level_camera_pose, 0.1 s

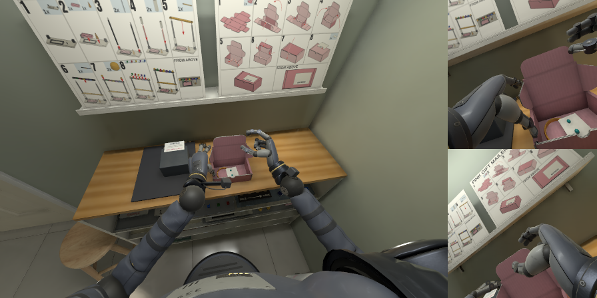R 87 406 399, -91 1 42, 38 -38 84, 46, tips 15 17 125, 24 77 125, 6 78 125, -10 40 66, -21 39 59. L -57 501 375, 22 77 60, 23 55 -80, 96, tips 15 12 122, 23 -106 124, 6 -107 125, -10 -40 66, -21 -39 60. Base. Head -9 49. Camera 1422, 0 75 66, 100 0 0
R522602350409501542538462584046t500500500i500500500m500500500r500500500l500500500 L486625344522577560523555420096t500500500i500500500m500500500r500500500l500500500 B500500500 E500500

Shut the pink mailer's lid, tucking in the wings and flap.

Rt500499500r500500501 L486627344522577560523556420096t498505498i501501500 E501500
